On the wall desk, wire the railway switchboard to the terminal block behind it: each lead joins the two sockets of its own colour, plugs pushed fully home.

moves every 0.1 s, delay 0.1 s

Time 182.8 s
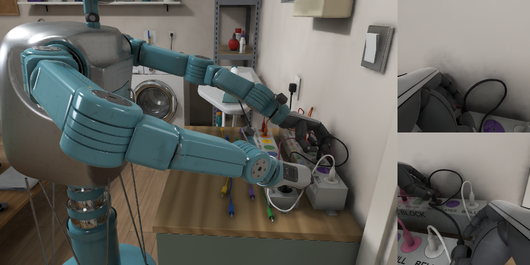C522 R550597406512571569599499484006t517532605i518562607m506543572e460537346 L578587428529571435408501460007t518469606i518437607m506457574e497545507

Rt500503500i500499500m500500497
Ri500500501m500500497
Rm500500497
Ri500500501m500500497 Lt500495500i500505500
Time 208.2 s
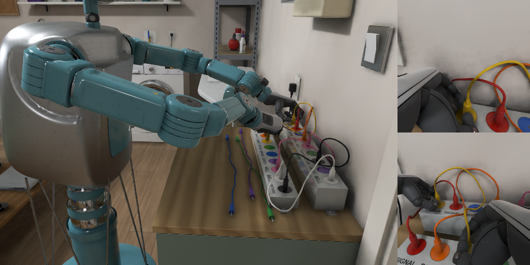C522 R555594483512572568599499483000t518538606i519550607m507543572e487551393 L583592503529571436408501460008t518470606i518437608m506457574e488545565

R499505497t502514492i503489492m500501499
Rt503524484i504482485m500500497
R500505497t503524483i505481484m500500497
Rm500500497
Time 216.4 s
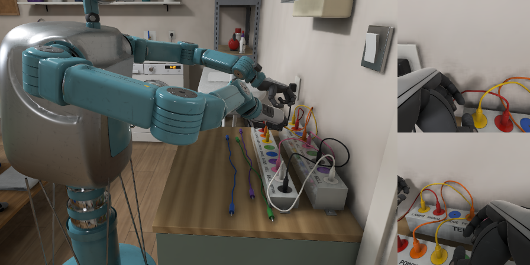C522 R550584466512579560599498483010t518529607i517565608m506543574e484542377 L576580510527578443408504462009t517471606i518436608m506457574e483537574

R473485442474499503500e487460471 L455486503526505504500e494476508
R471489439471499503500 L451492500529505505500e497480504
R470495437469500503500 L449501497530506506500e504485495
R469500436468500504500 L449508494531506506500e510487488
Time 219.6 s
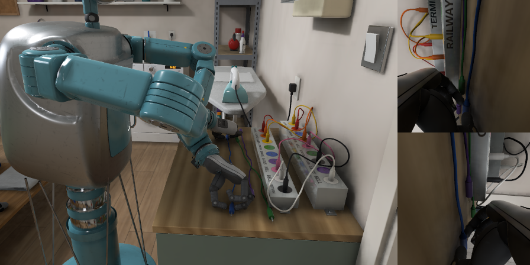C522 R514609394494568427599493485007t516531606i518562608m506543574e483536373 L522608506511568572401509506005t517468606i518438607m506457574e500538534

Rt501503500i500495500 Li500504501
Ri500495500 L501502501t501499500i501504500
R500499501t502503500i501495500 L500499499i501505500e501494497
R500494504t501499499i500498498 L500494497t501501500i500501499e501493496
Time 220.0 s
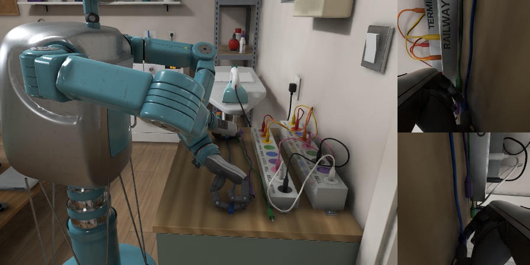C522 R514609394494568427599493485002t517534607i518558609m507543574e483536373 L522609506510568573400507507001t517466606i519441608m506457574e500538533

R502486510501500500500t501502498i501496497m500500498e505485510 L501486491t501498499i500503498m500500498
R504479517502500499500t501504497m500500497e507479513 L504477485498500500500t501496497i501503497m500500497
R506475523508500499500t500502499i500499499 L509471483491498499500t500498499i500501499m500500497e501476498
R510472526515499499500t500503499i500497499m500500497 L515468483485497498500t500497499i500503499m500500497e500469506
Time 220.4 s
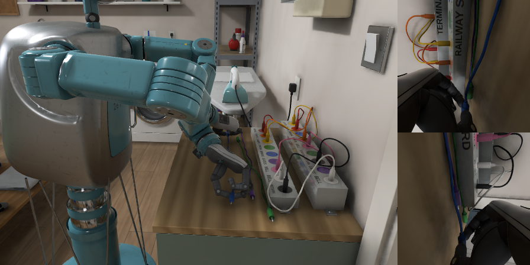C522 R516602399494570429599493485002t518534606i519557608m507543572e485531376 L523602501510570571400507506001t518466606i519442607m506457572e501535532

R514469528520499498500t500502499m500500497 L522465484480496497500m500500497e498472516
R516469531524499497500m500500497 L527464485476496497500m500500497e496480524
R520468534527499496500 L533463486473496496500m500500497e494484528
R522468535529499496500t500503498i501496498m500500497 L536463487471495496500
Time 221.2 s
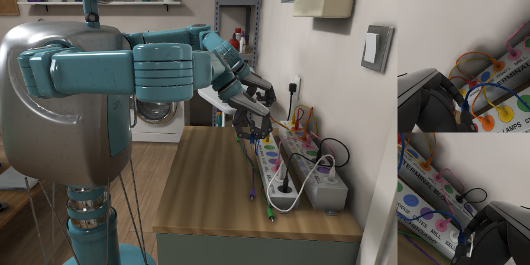C522 R535575433504600503598496483001t517534606i519557608m507543565e480523367 L553571485513599498403513481001t517466606i519442608m506456565e497521550

R531480540531499496500t500507497m500501498 L549476491469495495500t501493497i501507497m500499498
R532488539530499496500 L549484492471495495500
R530505534528499496500m500501499 L546501494473495496500
R526522528525499496500 L540517494474495496500
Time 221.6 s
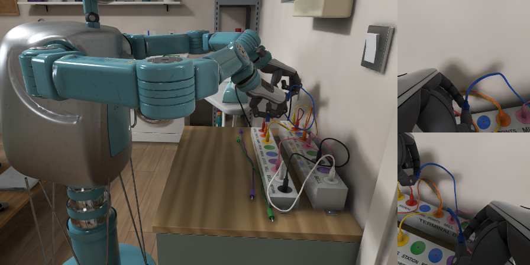C522 R547569449509591541599498483002t517534606i518557608m507544563e481528369 L572563480519591462405508471001t517466606i518443608m506455563e497525552

R517535517522499497500 L526532496478496496500t501492496
R508541508519499497500 L512539498482497496500e495533505
R502540502513500498500 L504539499488498497500e495528504
R499535500507500499500 L501534499493499499500t500495498i501505497e496522501
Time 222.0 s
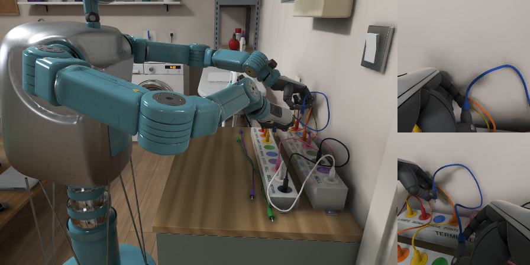C522 R553582456511574566599499484002t517534606i518557608m507545563e480544370 L582575478526574438407502464001t517466606i518443608m506455563e496538552

R499526501t500504497i501495497 L500527500t501496499i501504498e497516499
R500520500t501503498i501495498 L499520500499500500500m500500501e498511498
R500512500m500500501 L499511500e499506498
R500506500 L500506500m500500502e500503499
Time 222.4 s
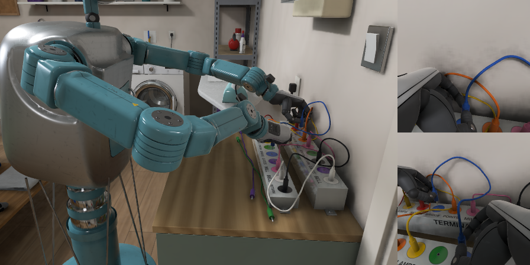C522 R553592457512571569599499484002t517534606i518557608m507545563e478552370 L582585478526571435407501463001t518466607i519443608m506455563e495546552

Rm500499502 Le500501499
hold
hold
hold
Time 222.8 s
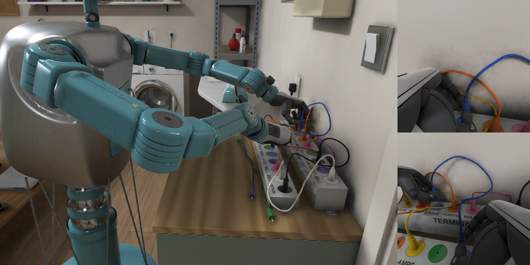C522 R553593457512571569599499484002t518534606i519557608m507544565e478552370 L582586478526572435407501463001t518466607i519443608m506455565e495546552

R499504500 L500502499
R499507500 L500504499501499500500
R500506500 L500504500
R500504500 L500504500
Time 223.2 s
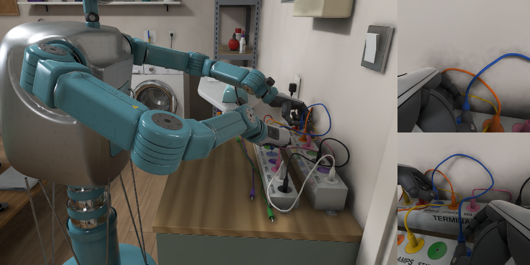C522 R553595457512571569599499484002t518534606i519557608m507544565e477553370 L582587478527572436407501463001t518466607i519443608m506455565e495547551

R500504500 L500504500
R500504500 L500504500
R500503500 L500503500
hold
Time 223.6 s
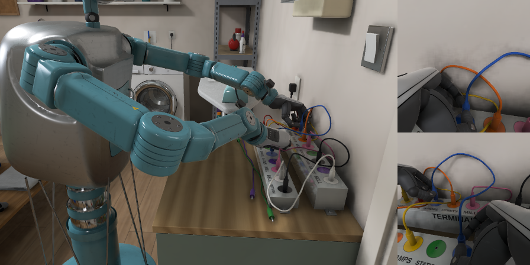C522 R553596457512571569599499484002t518534606i519557608m507544565e477554371 L582589478527572436407502463001t518466607i519443608m506455565e495547551

Rt500504498
Rt500505498i501494497m500501499 Lt500495498i500505498m500500499
Rt501508497i502492496 Lt500493496i501507496
R500502501t502514492i503486491m499500500 Lt501486493i502513492m500500501
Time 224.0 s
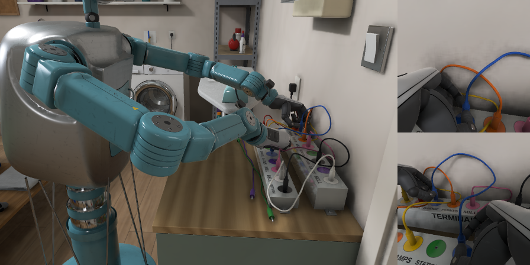C522 R553596457512572569599499484002t518534606i519557608m507545564e477554371 L582589478527572436407502463001t518466607i518443608m506455564e494548551

R500503501t503522486i505479485m500500501 L500502500t503479487i505520486m500500501
R500503500500501500500t503525484i504477482m500500499 L500503500t503477485i504522484m500500499
R499504500t503525483 L501503500t503476485
R499505500 L500505500t504475483i504523482
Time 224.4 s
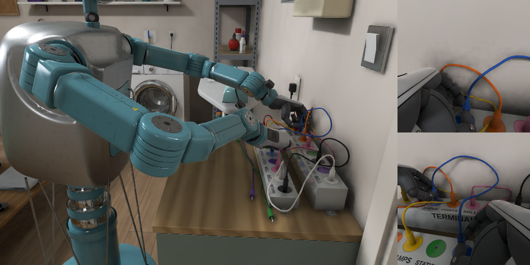C522 R553597457513571569599498484002t518534607i519557608m506545564e477555371 L582589478527572436407502463001t517465607i519443609m506455564e494548551

R500506500i505476482 L500506500
R500507500 L500506500t504474482i505524482
R500508501 L500506500
R499507501 L500507500
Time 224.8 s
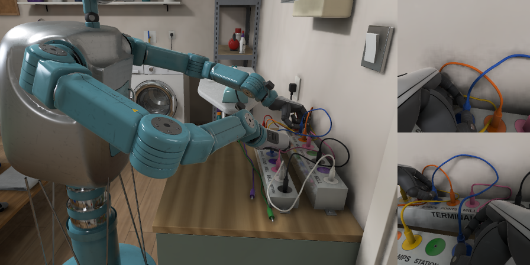C522 R553598457513571569599498484002t518534607i519557608m506545563e477556371 L582590478527572436407502463001t518465607i519443609m506455563e494548551

R499508500 L500508500
hold
hold
hold
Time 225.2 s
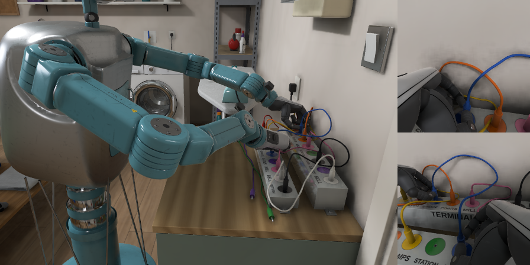C522 R553598457513571569599498484001t518535607i519557608m506545563e477556371 L582590478527572436407502463001t518465607i519443609m506455563e494549550

L500508501
R500508501
R500510500 L499509502
R500511500 L499510502
R499512499499500501500 L499512502
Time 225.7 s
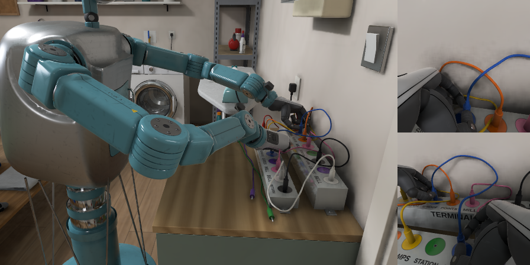C522 R553598457513571569599498484002t518534607i519557608m506545563e477556371 L581590478527572436407502463001t518465607i519443609m506455563e494549551

R499513499 L499513502
R499512500 L499513502
R499510501 L499512501
hold
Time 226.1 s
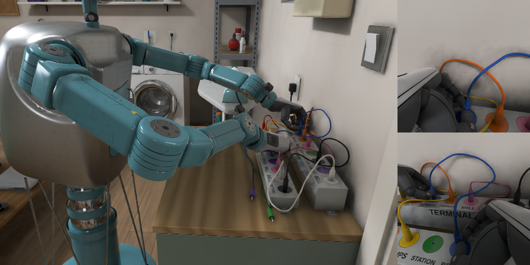C522 R553600456513571569599498484001t519535606i519556608m506545563e476557371 L581591478527572436407503463001t518465607i519443609m506455564e494549551

hold
hold
hold
R498509500
hold
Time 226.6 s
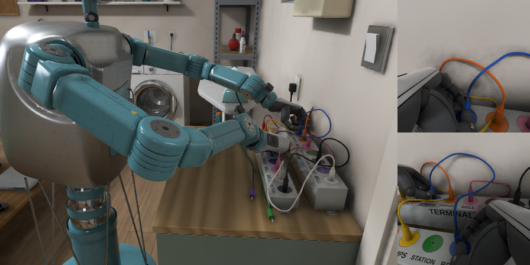C522 R553600456513571569599498484001t519535606i519556608m506545563e476557371 L581591478527572436407502463001t518465607i519443609m506455564e494549551

R498510500
R498511500
R498512500
hold
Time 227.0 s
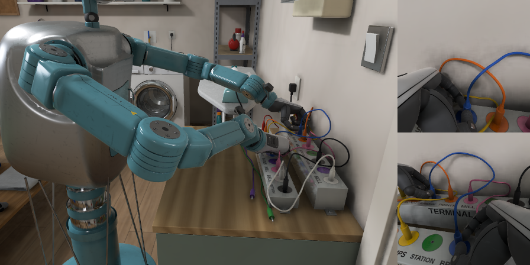C522 R553600455513571569599498483000t518535606i519556608m506545563e476557371 L581591478527572436407502463001t518465607i519443609m506455564e494549551

hold
R499506501t502521489i504478488 L499506501t503476484i505522484
R499503501t502505508i500497509m500499504 L499503500t501487491i502511491m500500502
R499502501t496474519i496530519m500500507 L499502500t500500498i500498498m500500505
Rt496464516i496544514m500499510 Lt500506500i499492499m500501509
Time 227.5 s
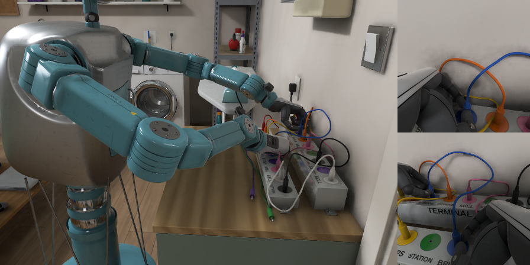C522 R553600454513572569599498483000t519537611i518555614m506544565e476557370 L581591478526573437407502463001t518465607i519443609m506455565e494549551

R499503502t494455508i497550506 L499500501t500508501i499492499m500501509
R500508498t498463498i498544495 L500499502i499492500m500501507
R499502496t495468494i500513497m500500502 L500495505t499503500i499498500m500500505
R498491492t497488497i500500501 L497489508t500500499m500500502e499492510
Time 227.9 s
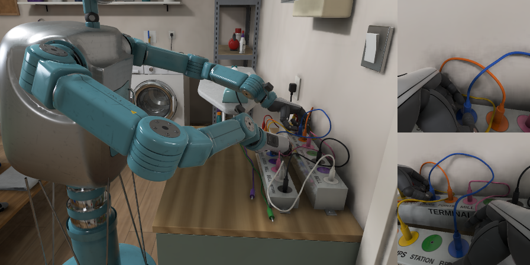C522 R552600455512572569599499484062t518496625i515603624m506544573e476556370 L581592479526573436407501463010t518471607i518435607m506456574e494549551

R498481486t499505501i500495502 L494482511500500500500t500498499i500501500m500500499
R497476482498500500500t499511503i500495502 L490478514502500501500t500496498i500503499m500500497
R494471477494499501500t500510503i500496501 L484473519509501501500t500499500i500501500m500500498
R490468472489498502500e496463479 L476471522517502502500m500500498
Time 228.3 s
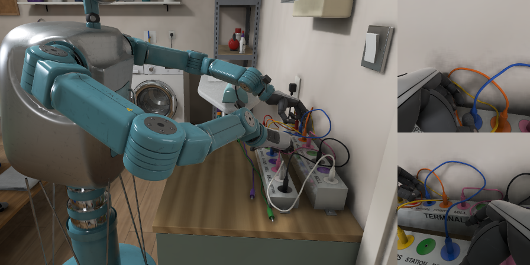C522 R551594449512573568599499483069t515489623i515602625m506544574e475552365 L579585482526573437407501463009t518470606i517435607m506456575e493545557

R487468465484498502500e493459478 L467475521523503504500
R485470459481499503500 L461481520527504506500t500501500
R482473455479498503500t500501500 L455490520531505507500m500500501e497471508
R480476452478498503500 L450498520533505507500e499474503
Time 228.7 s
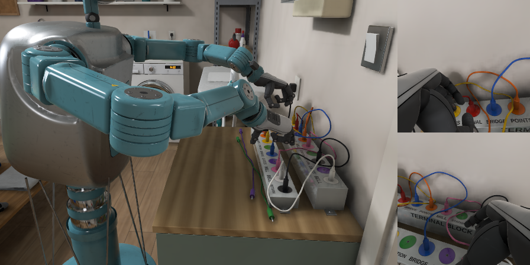C522 R546581434509586551599498485063t515494624i515600625m506544574e471536356 L566575493521590461406508468009t518470607i518435608m506456574e491533564

R478483449477498504500 L449507518534505507500e502481496
R477489448476498504500 L451516515535505507500e507488487
R478499449476498504500 L456525512536505507500e512495478
R479510452476498504500 L462532509535505507500e516502469
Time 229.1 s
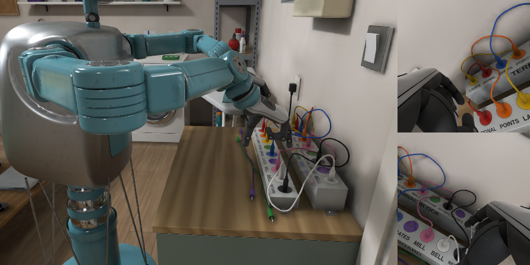C522 R536573412504598520599498489062t515494624i515600625m506544574e463525348 L544577502511599507403513480009t518470606i518435608m506456574e491525564

R483522460477498504500 L471537506533505507500e517508464
R487530470479499504500 L479538504531504506500e516513460
R492532482481499503500 L487536502527503505500e514509457
R495531490484499502500 L492532501523503505500e510507460
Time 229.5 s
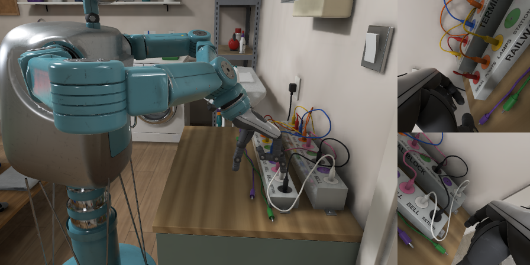C522 R528581393498599488600500491062t515494624i515600625m506544574e459525344 L531591508506585552401511493009t518470606i518435608m506456574e498528550

R498526496489499502500 L497524500516502503500e506509470
R499518499493499501500 L499516499510502502500
R499510500 L499509500505501501500
R500503500499500500500
